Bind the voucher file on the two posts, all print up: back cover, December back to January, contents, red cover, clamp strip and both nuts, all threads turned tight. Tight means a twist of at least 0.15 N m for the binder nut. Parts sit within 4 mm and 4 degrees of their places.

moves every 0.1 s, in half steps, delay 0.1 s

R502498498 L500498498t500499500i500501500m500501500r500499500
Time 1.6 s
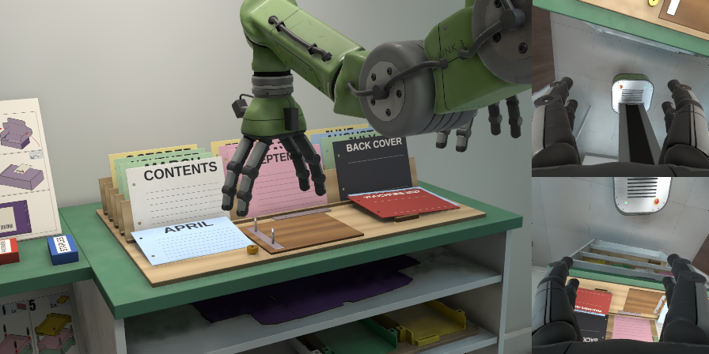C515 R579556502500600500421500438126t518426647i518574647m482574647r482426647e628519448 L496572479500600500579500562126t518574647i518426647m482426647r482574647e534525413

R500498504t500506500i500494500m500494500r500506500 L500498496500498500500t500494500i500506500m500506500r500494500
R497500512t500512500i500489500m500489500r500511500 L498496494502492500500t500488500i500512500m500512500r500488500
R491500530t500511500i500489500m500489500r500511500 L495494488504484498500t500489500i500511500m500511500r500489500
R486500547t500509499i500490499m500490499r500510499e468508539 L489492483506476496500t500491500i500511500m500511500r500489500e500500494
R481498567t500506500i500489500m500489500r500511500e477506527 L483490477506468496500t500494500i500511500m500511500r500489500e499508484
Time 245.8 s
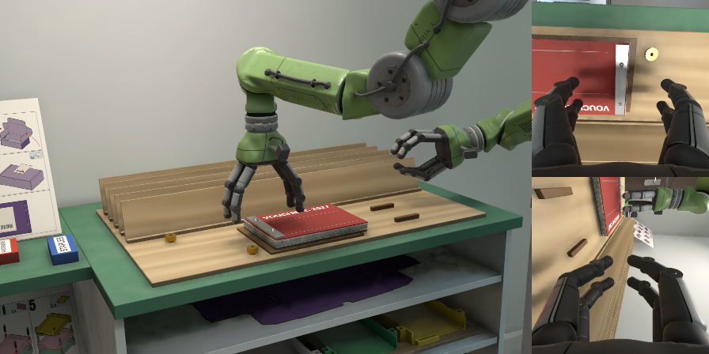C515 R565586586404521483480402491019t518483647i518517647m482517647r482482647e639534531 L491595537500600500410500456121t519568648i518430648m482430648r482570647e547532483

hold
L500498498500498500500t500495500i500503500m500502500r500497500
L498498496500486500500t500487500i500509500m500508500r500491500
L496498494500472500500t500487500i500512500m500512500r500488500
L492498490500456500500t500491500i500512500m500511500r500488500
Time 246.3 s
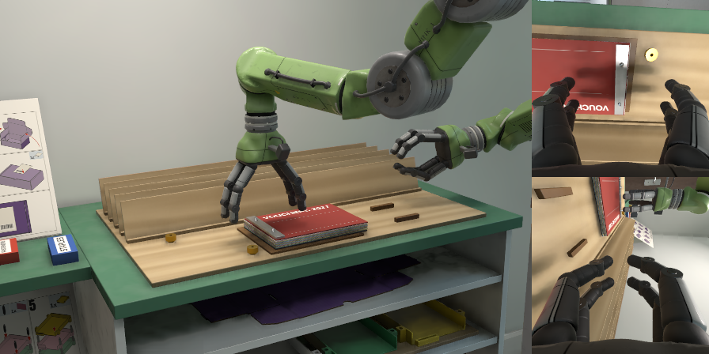C515 R565586586404521483480402491019t518483647i518517647m482517647r482482647e639534531 L491595536500600499412500453120t519567647i518431647m482430647r482569647e546532483

L491498486500444500500t500494500i500512500m500511500r500488500
L489498481500438500500i500512500m500511500r500488500
L487498477500438500500t500496500i500512500m500511500r500488500
L485498473500438500500t500495500i500512500m500511500r500488500e502498494
L487498469500436500500t500493500i500512500m500511500r500488500
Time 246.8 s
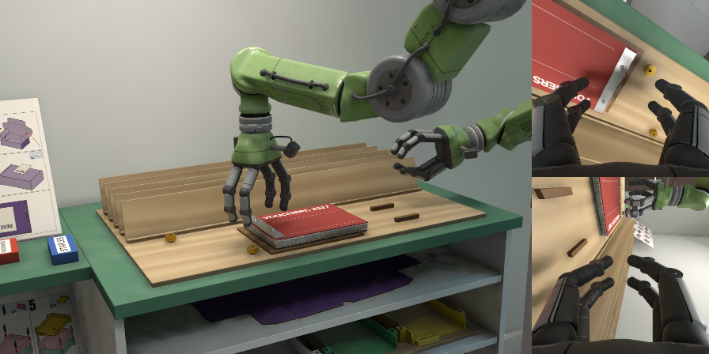C515 R565586586404521483480402491019t518483647i518517647m482517647r482482647e639534531 L489595533501600500439500421092t519556647i518448647m482446647r482552647e546533483

L488498467500436500500t500492500i500512500m500511500r500488500
L486496465500438502500t500491500i500512500m500511500r500488500
L484496461500438502500t500491500i500512500m500512500r500488500
L484498459500438500500t500491500i500512500m500512500r500488500
L488502461500436500500t500489500i500505500m500513500r500495500
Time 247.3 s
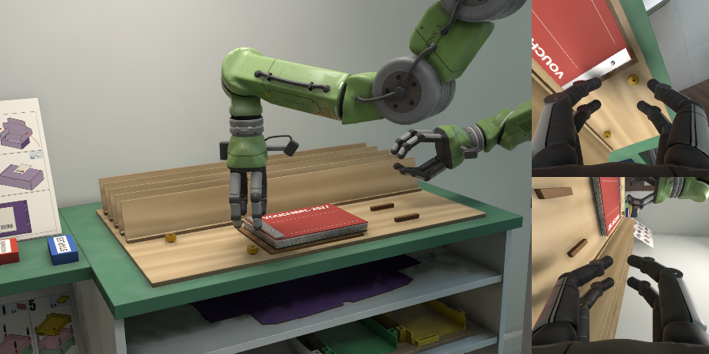C515 R565586586404521483480402491019t518483647i518517647m482517647r482482647e639533531 L485594525500600500491500400063t519545647i518466647m482463647r482534647e548534481

L492508466500436500500t500488500i500505500m500506500r500495500
L495514474498438500500t500488500i500504500m500505500r500496500
L499518480498438500500t500497499i500506499m500506498r500494499
L505516486500436502500t500487496i500523492m500523492r500477492
L509516488500436502500t500496500i500501500m500501500r500499500
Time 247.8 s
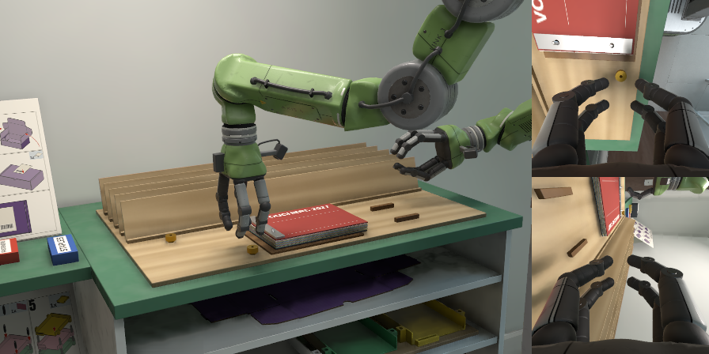C515 R565586586404521483480402491019t518483647i518517647m482517647r482482647e639533531 L482596517501600500545500411035t519527647i518476647m482475647r482524647e549536480

L508512492500438500500t500490498i500511497m500510497r500489497
L508510492500440500500t500502502i500489504m500489504r500511504
L506506494500450500500m500492502
L506504496500462500500i500490502r500510502
L504500498500478500500
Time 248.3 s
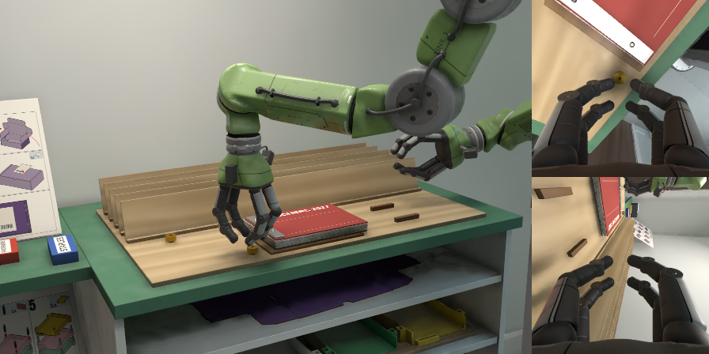C515 R565586586404521483480402491019t518483647i518517647m482517647r482482647e639533531 L484600515500600500587500451024t519521646i518481646m482481646r482519646e551538478

hold
hold
hold
L500506498
L500514498500502500500
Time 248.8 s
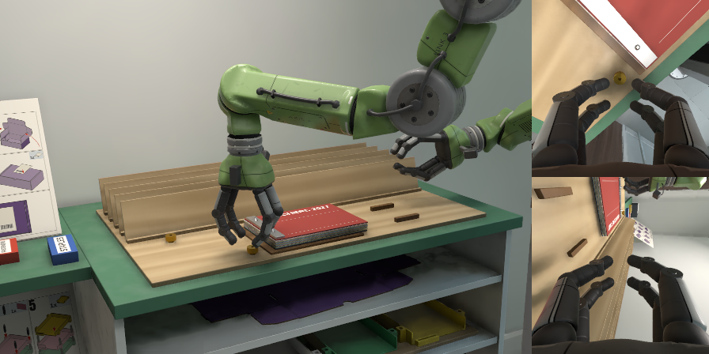C515 R565586586404521483480402491019t518483647i518517647m482517647r482482647e639533531 L484601515500600500592500460029t519523647i518477646m482478646r482523646e552538478

L500522496500504500500
L500524496
L500522498502504502500
L500516498t500497500i500502500m500503500r500498500
L500508498t500495500i500505500m500505500r500496500
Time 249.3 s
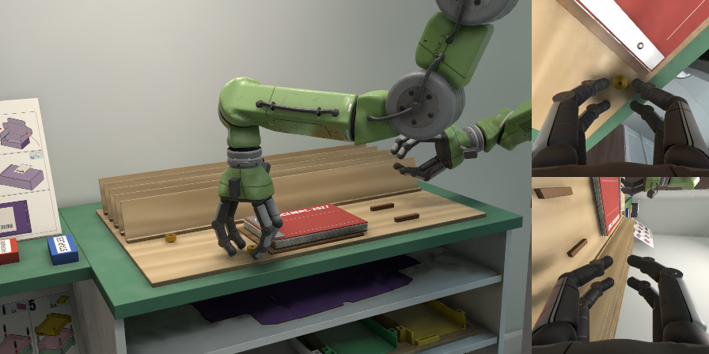C515 R565586586404521483480402491019t518483647i518517647m482517647r482482647e639533531 L484606515500600500591500458029t519523647i518477646m482478646r482523646e552539478

L500502498500500500500t500495500r500496500
Lt500495500i500505500m500505500r500496500
Lt500495500i500505500m500505500r500496500
L502498498t500495500i500505500m500505500r500496500
Lt500500499i500499500m500505500r500496500
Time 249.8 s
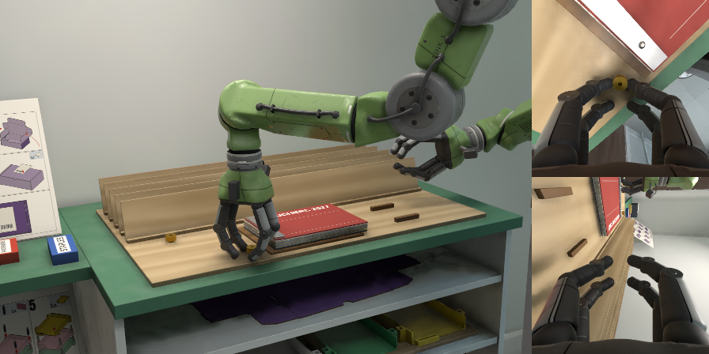C515 R565586586404521483480402491019t518483647i518517647m482517647r482482647e639533531 L483607515500600500590500457017t519516647i518483647m482485647r482517646e551539478

Lt500501499i500500499m500505500r500496500
Lm500505500r500496500
Lm500505500r500495500
Lm500505500r500495500
Lm500505500r500495500
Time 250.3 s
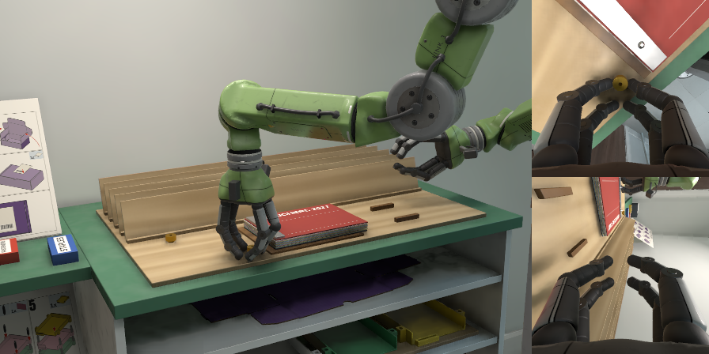C515 R565586586404521483480402491019t518483647i518517647m482517647r482482647e639533531 L484607515500600500590500457018t519517646i518482646m482491647r482512646e552539478

Li500499500r500495500
Lr500495500
Lt500497499i500505499m500506497r500495498
Lt500491497i500513496m500514493r500488494
Lt500487495i500520492m500520489r500482490
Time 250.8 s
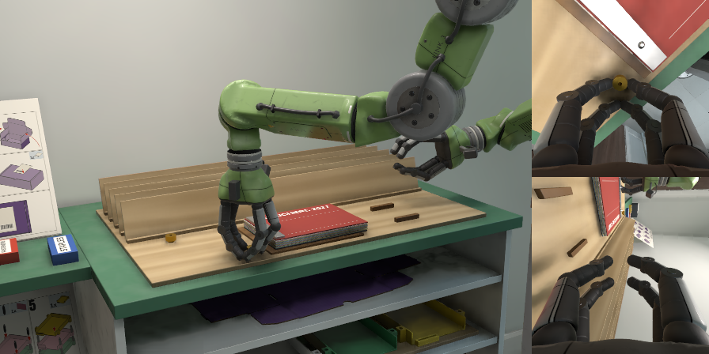C515 R565586586404521483480402491019t518483647i518517647m482517647r482482647e639533531 L484607515500600500590500457017t519516646i518483646m482495647r482507647e552539478

L502494500t500487495i500519492m500520489r500481490
L502488500t500487495m500520489
L500478498
L500472498
L502472498
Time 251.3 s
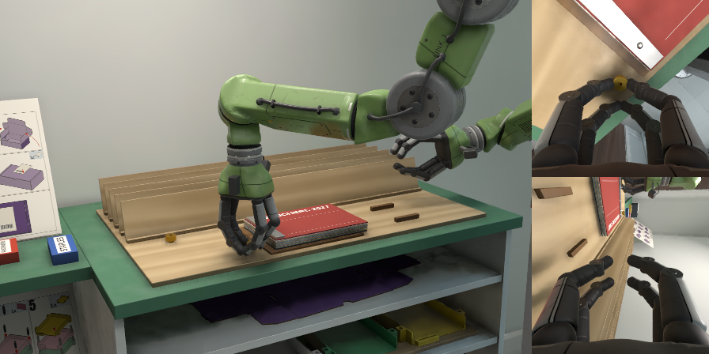C515 R565586586404521483480402491019t518483647i518517647m482517647r482482647e639533531 L483604515500600500590500457014t519514646i518484646m482496646r482506646e552538478

L502480498
L500488498
hold
hold
hold
L502488498
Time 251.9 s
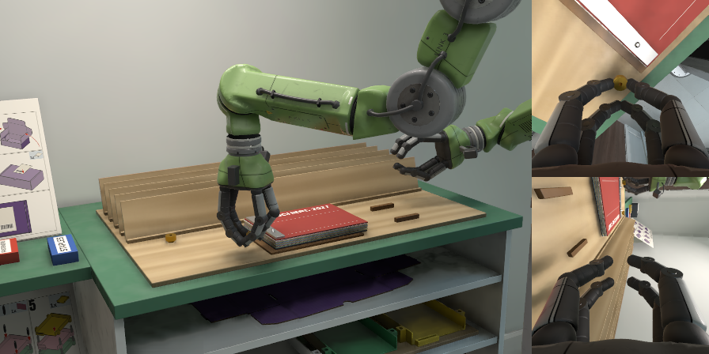C515 R565586586404521483480402491019t518483647i518517647m482517647r482482647e639533531 L483600515500600500590500457014t519514646i518484646m482496646r482506646e552538478

L502474502
L501458516
L502450536
L501464566500502500500
L502486592
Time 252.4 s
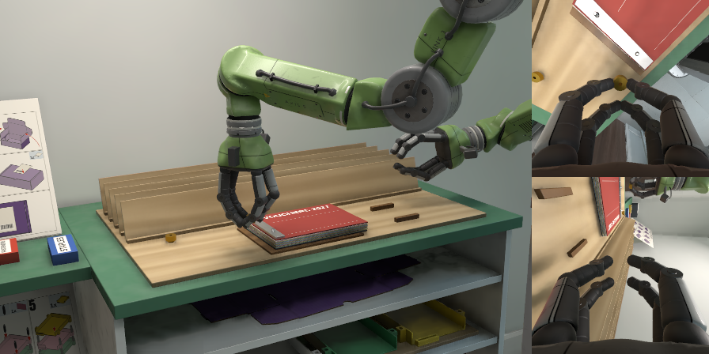C515 R565586586404521483480402491019t518483647i518517647m482517647r482482647e639533531 L484593518500600500590500457014t519514646i518484646m482496646r482506646e550537479

L501506594500502498500
L502516578
L502522546502502500500
L501522516
L502516500
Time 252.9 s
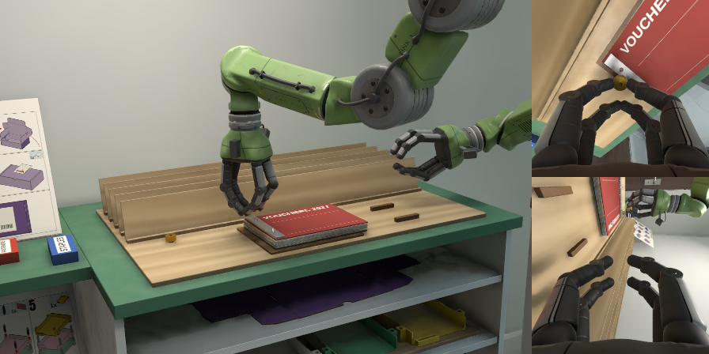C515 R565586586404521483480402492019t518483647i518517647m482517647r482482647e639533531 L484595539500600499589500455014t519514646i518484646m482496646r482506646e541537487

hold
hold
hold
L504502502500500498500
L506504506
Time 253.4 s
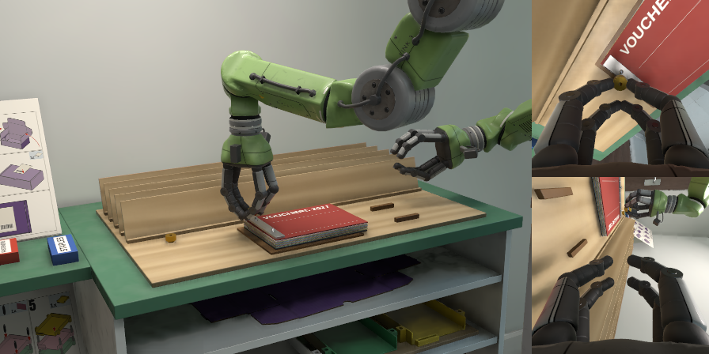C515 R565586586404521483480402491019t518483647i518517647m482517647r482482647e639533531 L484597539500600500589500455014t519514646i518484646m482496646r482506646e541537487

L506504508502500496500
L506504506
L504502502502500498500
L504502500
L502502500
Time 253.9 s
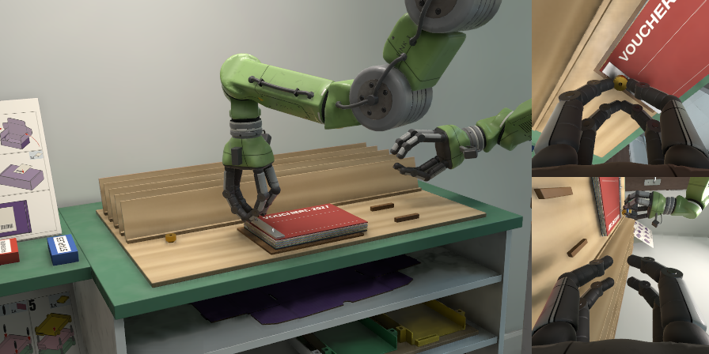C515 R565586586404521483480402491019t518483647i518517647m482517647r482482647e639533531 L485598540502600501589498455014t519514646i518484646m482496646r482506646e541537488

L502504500
hold
L500502498
hold
hold
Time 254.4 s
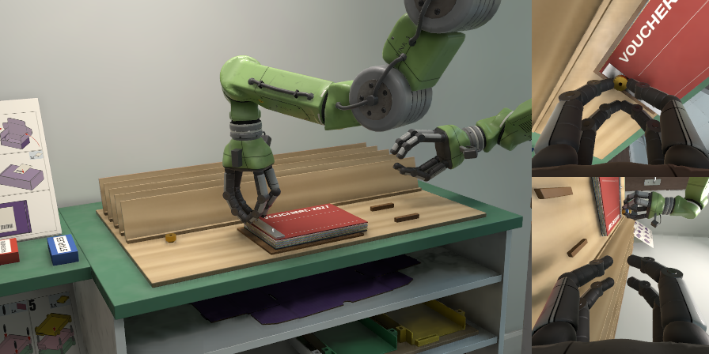C515 R565586586404521483480402491019t518483647i518517647m482517647r482482647e639533531 L485599541502600501589498455014t519514646i518484646m482496646r482506646e541537488

hold
L502500498t500483492i500522490m500524486r500477487
L502504498i500523490m500525485r500476486
L502502498498500504500t500482492i500524489r500475486
L500500500498504506500t500483492m500525485
L498498502498524504500
L496498504500548500500
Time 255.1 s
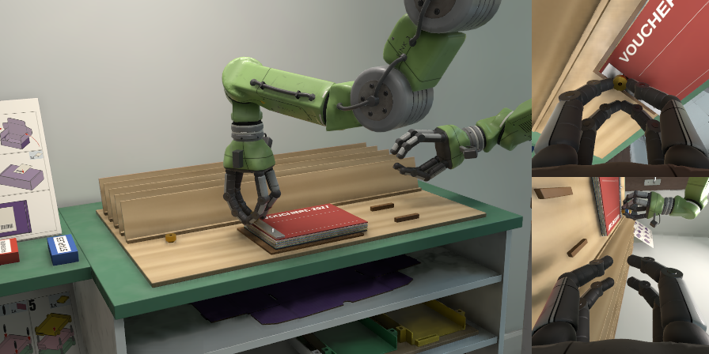C515 R565586586404521483480402491019t518483647i518517647m482517647r482482647e639533531 L485599541500600500589500454013t519514646i518484646m482496646r482506646e541538488

L492500508500580500500
L489500512500606500500
L493498514500618500500e487484513
L497498516500620500500e489482512
L501500516500620500500
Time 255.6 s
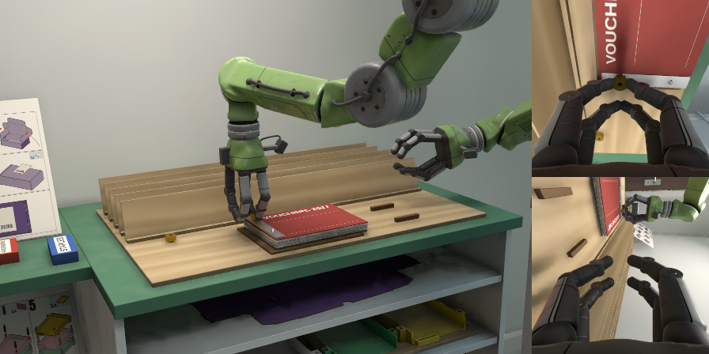C515 R565586586404521483480402491019t518483647i518517647m482517647r482482647e639533531 L482599543500600500536500407013t519514646i518484646m482496646r482506646e539536490

L505498516500622500500
L509498514500622500500
L513500513500622500500
L515500511500620500500
L518498507500620498500
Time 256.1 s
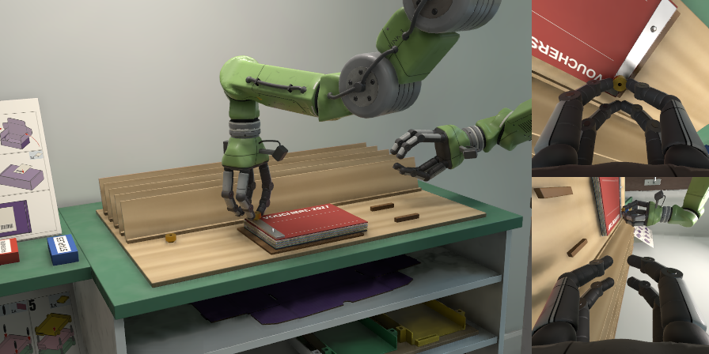C515 R565586586404521483480402492019t518483647i518517647m482517647r482482647e639533531 L483599548500600500435500424013t519514646i518484646m482496646r482506646e538533493

L522498503500622498500
L522500499500622500500
L522500495500620500500
L520500491500620500500
L521498487500620500500
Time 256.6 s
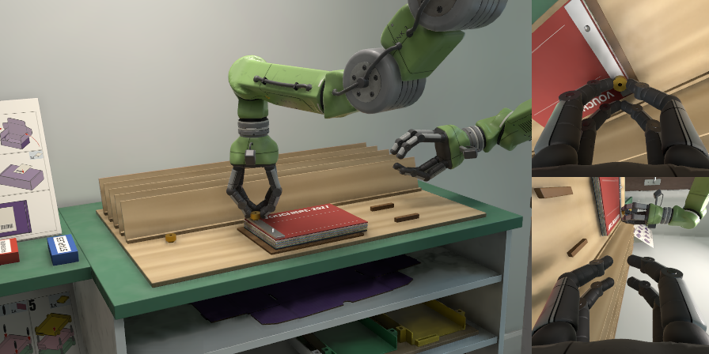C515 R565586586404521483480402492019t518483647i518517647m482517647r482482647e639533531 L487599549500600500402500520013t518514646i518484646m482496646r482506646e539531492

L517498483500620500500
L513500479500620500500e511484486
L509500478500620500500
L507498476500620500500
L503498476500620500500
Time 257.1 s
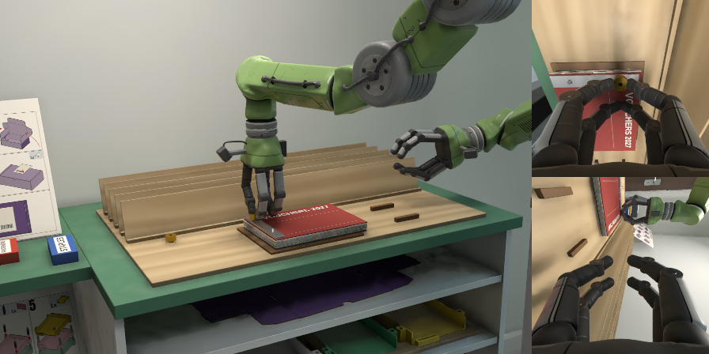C515 R565586586404521483480402491019t518483647i518517647m482517647r482482647e639533531 L491599546500600500470500595013t519514646i518485646m482496646r482506646e542528489

L497498478500622500500
L493500480500622500500
L491498482500620502500
L489498485500616502500
L488498489500598500500
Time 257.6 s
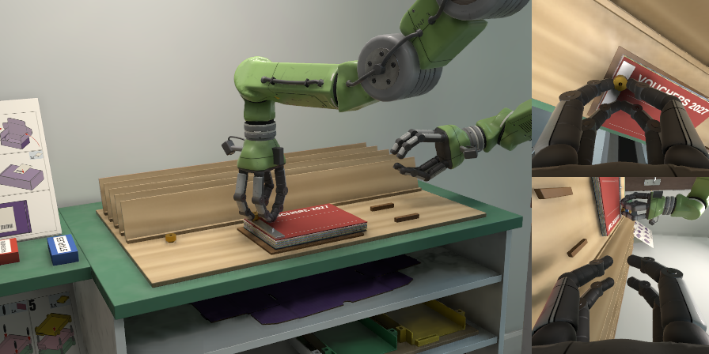C515 R565586586404521483480402491019t518483647i518517647m482517647r482482647e639533531 L490600542500600500569500572013t519514646i518485646m482496646r482506646e544526487

L490498494500572500500t500487494i500518492m500520489r500481490
L494496496500540500500t500495498i500506498m500507497r500493497
L500496498500510500500t500501500i500499500m500499500r500501500
L504496500500478500500t500501500i500499500m500499500r500501500
L508496500500450500500t500502500i500499500m500499500r500501500
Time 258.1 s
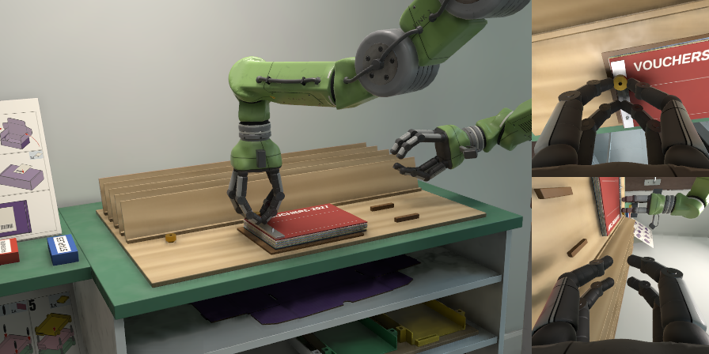C515 R565586586404521483480402491019t518483647i518517647m482517647r482482647e639533531 L488599540500600500596500526016t519515646i518483646m482495647r482508647e543524487

L512498505500418500500t500502500i500498500m500498500r500502500
L516498509500392500500t500505500i500495500m500493500r500507500
L513498513500380500500t500507500i500494500m500487500r500511500
L509498514500378500500t500505500i500496500m500487500r500510500
L505500518500378500500t500501500i500499500
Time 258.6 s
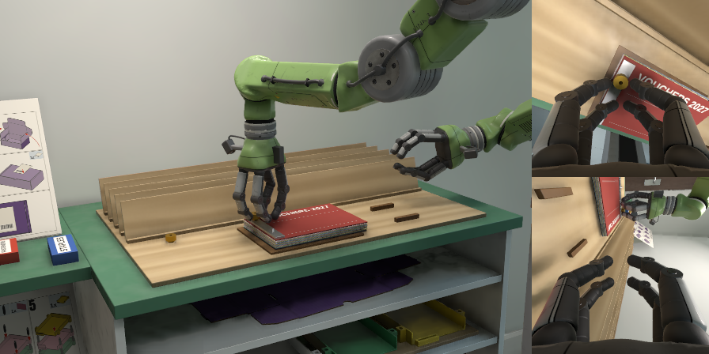C515 R565586586404521483480402491019t518483647i518517647m482517647r482482647e639533531 L491599542500600500553500585027t519522646i518479646m482488647r482514647e544527487

L503500518500378500500t500497500i500502500
L499498518500378500500
L495498516500378500500
L491500514500378500500
L487498511500378500500
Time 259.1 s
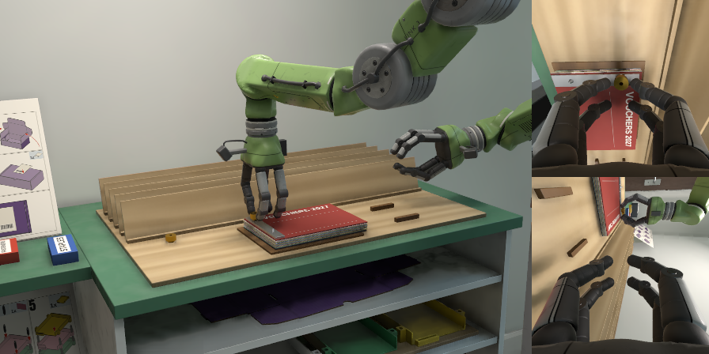C515 R565586586404521483480402491019t518483647i518517647m482517647r482482647e639533531 L491599547500600500450500587026t519521646i518479646m482479647r482520647e542530489

L486498507500378500500e487500513
L484498503500378500500
L482500501500378500500
L482498497500378500500
L484498493500378500500
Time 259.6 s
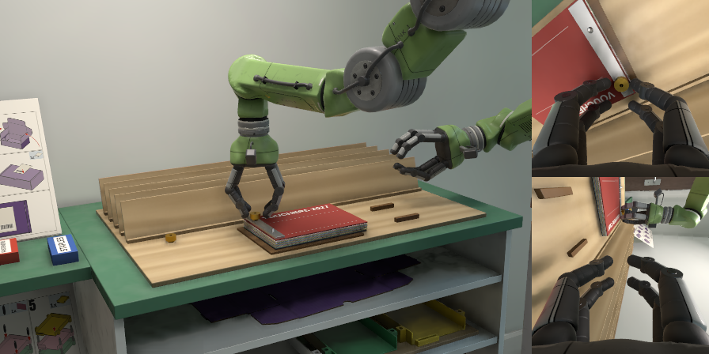C515 R565586586404521483480402491019t518483647i518517647m482517647r482482647e639533531 L487599549500600500400500497025t519521646i518479646m482479647r482520647e539531492

L485498489500378500500
L487498487500376500500
L491500484500378500500
L493500480500378500500
L497498480500378500500
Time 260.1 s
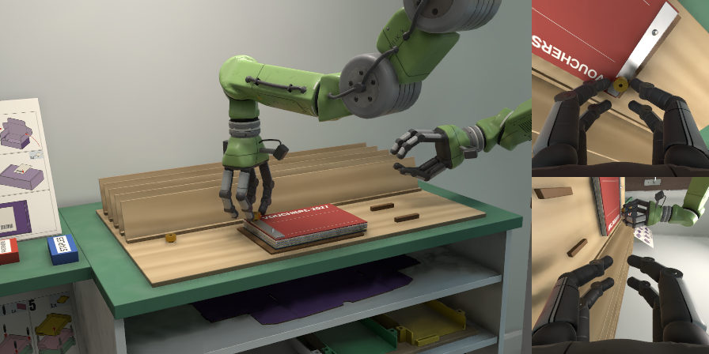C515 R565586586404521483480402491019t518483647i518517647m482517647r482482647e639533531 L483599547500600500456500410025t519521646i518479646m482479647r482520647e538533492

L503498480500378500500
L507498480500378500500
L509500480500378500500
L511500485500382500500t500498500i500502500m500503500r500497500
L513500489498402500500t500495500i500504500m500505500r500495500
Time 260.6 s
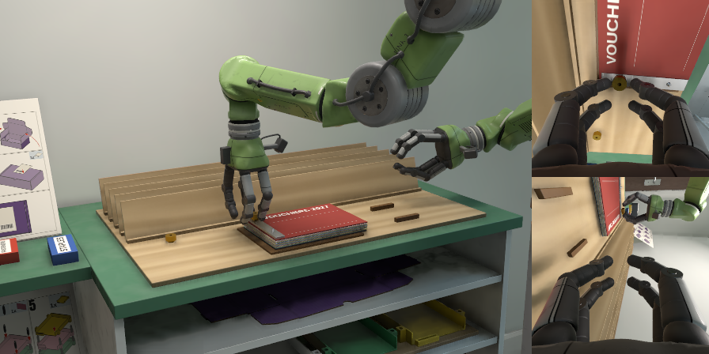C515 R565586586404521483480402491019t518483647i518517647m482517647r482482647e639533531 L483599542500600501558500419025t519521646i518479646m482479647r482520647e540536489

L510498492498428500500i500504500m500505500r500495500
L506498496500460500500t500495500i500504500m500505500r500495500
Lt500495500i500505500m500505500r500495500
Lt499500500i500499500m500505500r500495500
Lm500505500r500495500
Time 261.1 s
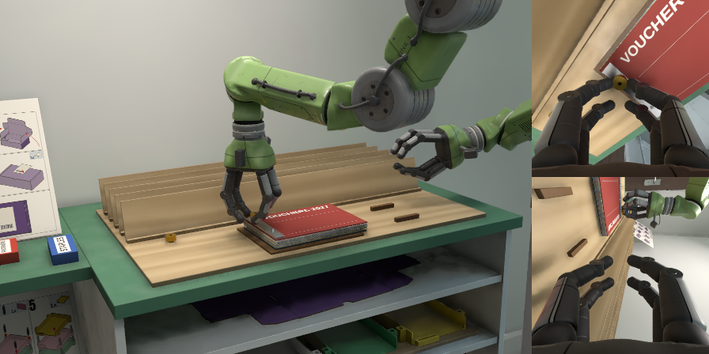C515 R565586586404521483480402491019t518483647i518517647m482517647r482482647e639533531 L485599540500600500592500461017t519515647i518482647m482486647r482514647e541538488

Lm500505500r500495500
L500500500500504500500i500501500m500505500r500495500
L500500500500508500500i500501500m500506500r500494500
L500500500500508500500t501496498i500506498m500506497r500494497
L498500500500508500500t501488496i500517494m500515492r500485492
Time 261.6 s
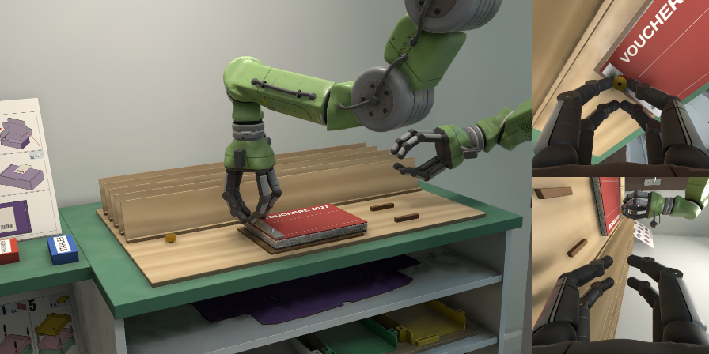C515 R565586586404521483480402491019t518483647i518517647m482517647r482482647e639533531 L485599540500600500591500458018t518516647i518481647m482493647r482507647e541537488

Lt500482492i500525489m500523486r500477486
Lt500481492i500525488m500524486r500476486
hold
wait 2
L500498500500504500500
L498498500500524500500
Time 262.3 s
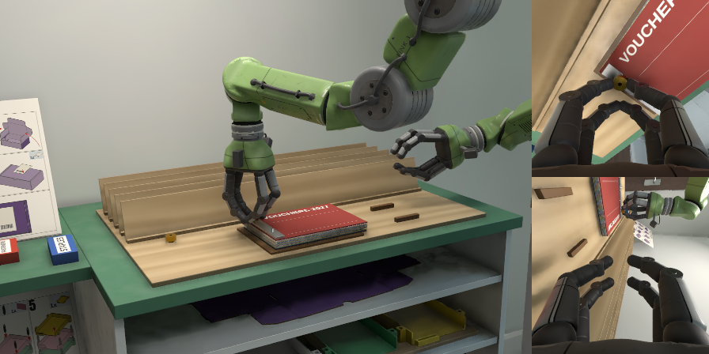C515 R565586586404521483480402491019t518483647i518517647m482517647r482482647e639533531 L485599541500600500589500455013t518514646i518484646m482495645r482505645e541537488

L494498504502550500500
L492500508502582500500
L491498512500606500500
L493498514500618502500
L495498516500622502500
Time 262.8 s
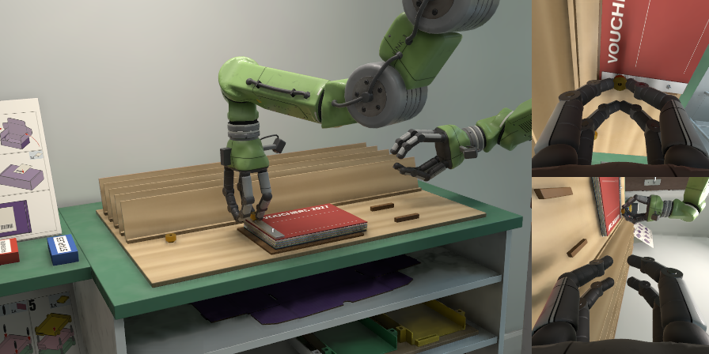C515 R565586586404521483480402491019t518483647i518517647m482517647r482482647e639533531 L483599542500600500554500416013t519513646i518484646m482495645r482505645e539536490

L499498516500622500500e491484512
L503498516500620500500e491482512
L509498516500620500500
L513498515500622500500
L515498511500622498500
